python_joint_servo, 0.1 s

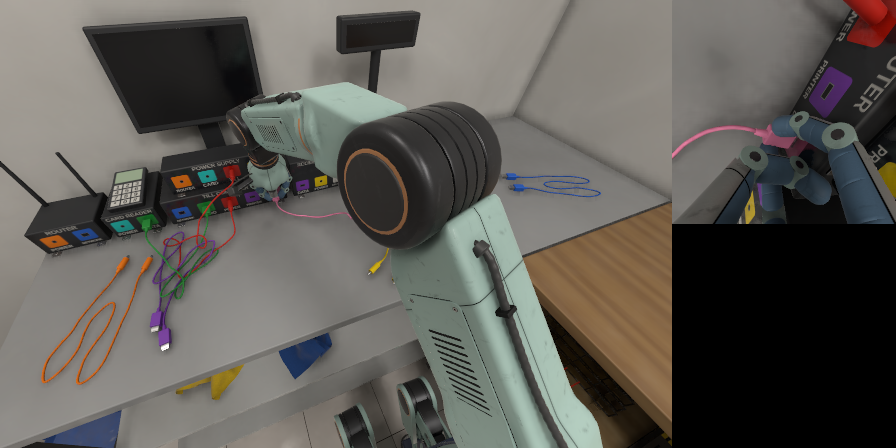R joints -17 25 72 -15 52 27, 643 149 40, 34 -4 -94, 94 -7 35, 25, tips 0 29 102, 12 -10 140, -16 -8 142. Torso joints 48. Base. Head -21 47. Camera 88 182 491, 64 -24 -73, -35 -94 0
arm.servo_j([-0.297, 0.436, 1.255, -0.254, 0.904, 0.476])
arm.gripper.move(0.025)
arm.move_thumb(0.000, 0.029, 0.102)
arm.move_index(0.012, -0.010, 0.140)
arm.move_middle(-0.016, -0.008, 0.142)
torso.move(0.048)
base.move(0.000, 0.000, 0.000)
head.move(-0.360, 0.820)

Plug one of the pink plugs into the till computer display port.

arm.servo_j([-0.294, 0.435, 1.253, -0.256, 0.888, 0.476])
arm.gripper.move(0.010)
arm.move_thumb(0.000, 0.028, 0.102)
arm.move_index(-0.011, -0.003, 0.131)
arm.move_middle(0.010, -0.002, 0.131)
